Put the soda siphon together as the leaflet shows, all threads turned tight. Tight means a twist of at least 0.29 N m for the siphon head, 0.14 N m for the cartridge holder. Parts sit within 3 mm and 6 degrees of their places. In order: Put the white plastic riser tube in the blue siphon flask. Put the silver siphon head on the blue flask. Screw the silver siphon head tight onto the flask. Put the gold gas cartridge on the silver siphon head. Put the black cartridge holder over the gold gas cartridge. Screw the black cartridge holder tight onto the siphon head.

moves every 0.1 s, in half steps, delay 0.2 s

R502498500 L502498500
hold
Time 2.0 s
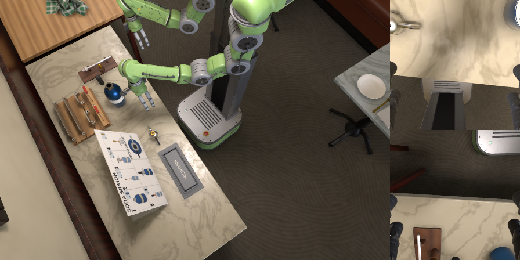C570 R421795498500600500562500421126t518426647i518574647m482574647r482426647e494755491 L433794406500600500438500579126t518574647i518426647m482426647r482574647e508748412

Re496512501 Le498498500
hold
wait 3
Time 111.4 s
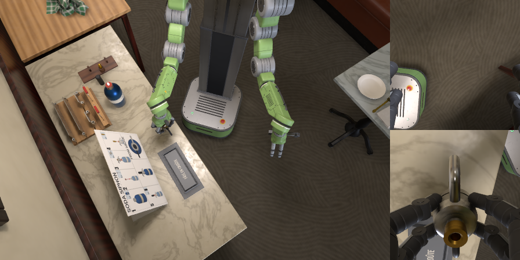C570 R466810375499600499572501569028t519479645i518523646m482523645r482477645e479760452 L606815352520598496481500402126t518573647i518427647m482427647r482573647e581761430

R574450527502480498500
R551466519502486498500
R527482510
hold
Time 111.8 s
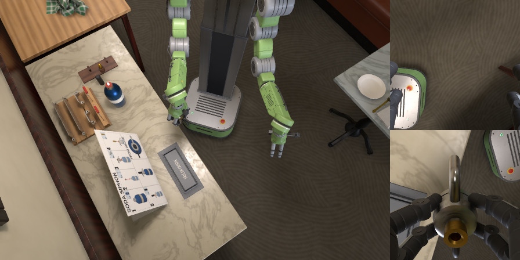C570 R482799380499600499562501579028t519479645i518523646m482523645r482477645e483758455 L606815351519598496481500402126t518573647i518427647m482427647r482573647e581761430

R498498502
hold
Rt499525488i500461478r500539479
B499495497
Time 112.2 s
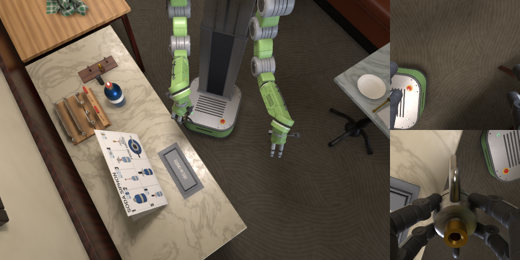C570 R485797381500600499560500580028t519479645i518523646m482523645r482477645e484757455 L606815351519598496481500402126t518573647i518427647m482427647r482573647e581761430

B496485491
B492474485
B489465479
Rt499526488i501460477r501540478 B486457474
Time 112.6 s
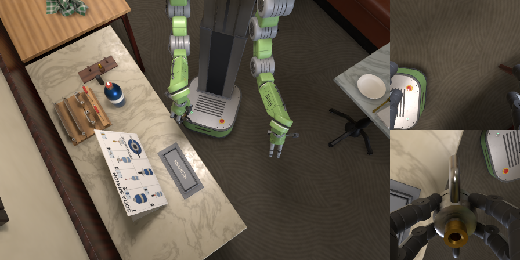C570 R481797384500600500561500579028t519479645i518523646m482523645r482477645e478757460 L601816352519598496479500402126t518573647i518427647m482427647r482573647e575761432

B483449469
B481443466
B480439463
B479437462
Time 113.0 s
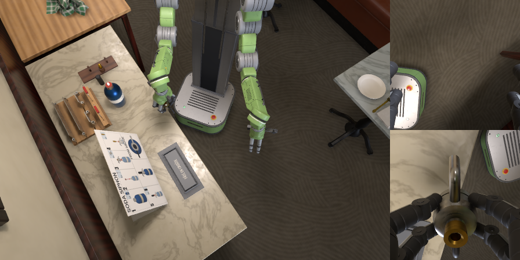C570 R455797401500600499567500574028t519479645i518523646m482523645r482477645e458757479 L572815360519598494471500404126t518573647i518427647m482427647r482573647e552761442

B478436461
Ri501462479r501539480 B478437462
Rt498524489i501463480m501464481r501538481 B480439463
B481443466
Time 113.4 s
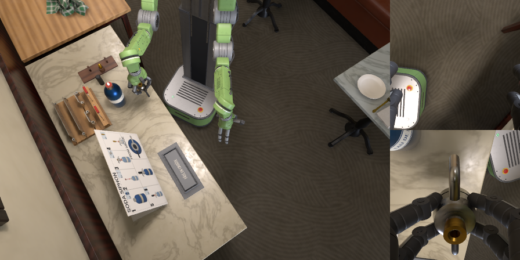C570 R427797425500600499574500567026t520479645i518521645m482522645r482478645e440757498 L539816372518598493462500408126t518573647i518427647m482427647r482573647e531761454

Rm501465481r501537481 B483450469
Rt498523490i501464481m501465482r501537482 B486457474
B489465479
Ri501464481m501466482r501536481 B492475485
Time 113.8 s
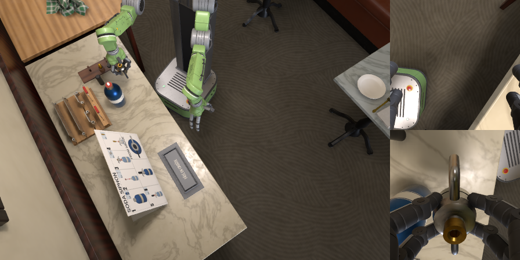C570 R397797455500600499581500558026t520479645i518521645m482521645r482478645e418757528 L503815390518598490451500413126t518573647i518427647m482427647r482573647e502761473

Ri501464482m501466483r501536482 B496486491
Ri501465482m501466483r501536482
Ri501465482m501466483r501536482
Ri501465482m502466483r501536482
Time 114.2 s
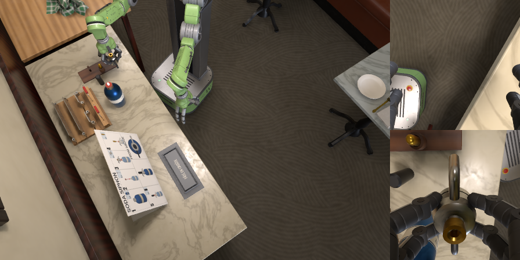C570 R388797466500600499584500555026t520479645i518521645m482521645r482478645e412757536 L491815397517598489448500415126t518573647i518427647m482427647r482573647e495761478

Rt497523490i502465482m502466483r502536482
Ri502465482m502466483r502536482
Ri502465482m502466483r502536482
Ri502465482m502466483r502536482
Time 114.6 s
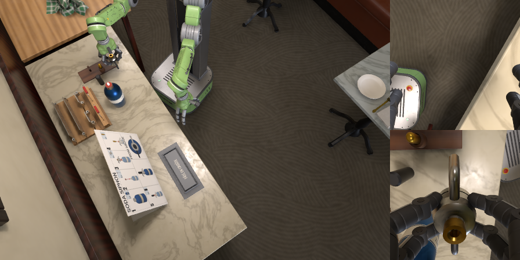C570 R389797465500600500584500555026t520479645i518521645m482521645r482478645e413757535 L492816395517598490448500415126t518573647i518427647m482427647r482573647e496761478

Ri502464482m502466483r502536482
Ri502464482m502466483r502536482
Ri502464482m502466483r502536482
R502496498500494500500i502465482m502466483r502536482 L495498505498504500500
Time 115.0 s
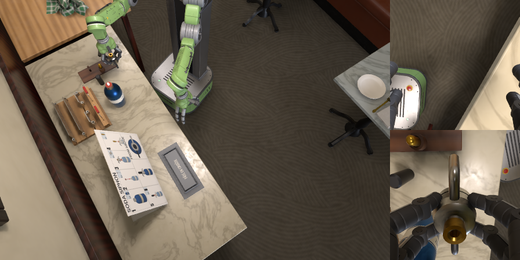C570 R388797466500600499584500555026t520479645i518521645m482521645r482478645e413757536 L491815396517598490448500415126t518573647i518427647m482427647r482573647e496761478

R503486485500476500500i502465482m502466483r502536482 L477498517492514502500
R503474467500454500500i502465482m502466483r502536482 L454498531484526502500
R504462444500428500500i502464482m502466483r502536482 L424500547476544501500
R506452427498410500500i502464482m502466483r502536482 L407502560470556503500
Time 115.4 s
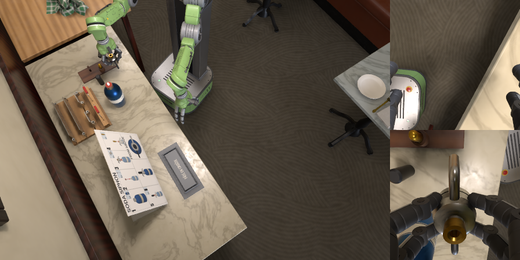C570 R389795463500600500576500565026t520479645i518521645m482521645r482478645e412754532 L488815398515598485442497418126t518573647i518427647m482427647r482573647e496763484

R507448419498400500500i503464482m503466483r503536482 L400504565466562501500
R508446416498396500500i503465482m503466483r503536482 L400506567464562502500
R508446416498396500500i503465482m503466483r503536482 L406506568464562502500
R508446416498396500500i503465482m503466483r503536482 L413504568464562502500
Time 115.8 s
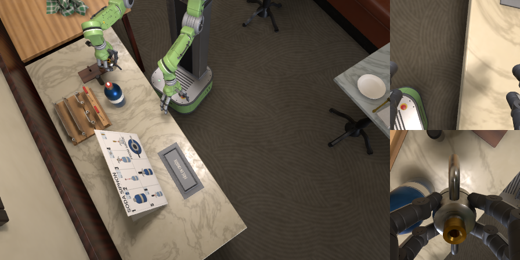C570 R390786447500600500519500598026t520479645i518521645m482521645r482478645e409742516 L468816409504591459415482451126t518573647i518427647m482427647r482573647e502766506

R509450418498398500500i503464482m503466483r503536482 L417504570464560502500
R509462430498412500500i503464482m503466483r503536482 L419504569462558504500
R503490460498448500500i503464482m503466483r503536482 L424504566460556505500
R501512487i503465482m503466483r503536482 L428502563460554505500
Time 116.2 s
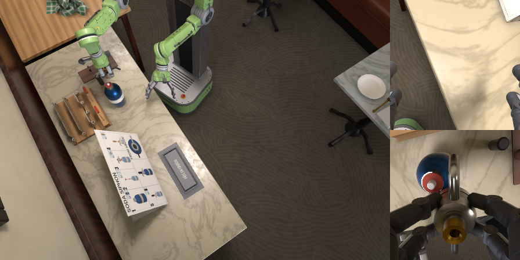C570 R392776429500600501447499585026t520479645i518521645m482521645r482478645e408726501 L449816423481577440403475498126t518573647i518427647m482427647r482573647e516765517

R500512502i503465482m503466483r503536482 L431502560458550505500
R499502504498500500500i503465482m503466483r503536482 L430500554456546506500
R499498504498500500500i503464482m503466483r503536482 L426500547452544506500
Ri503464482m503466483r503536482 L422500536453538508500
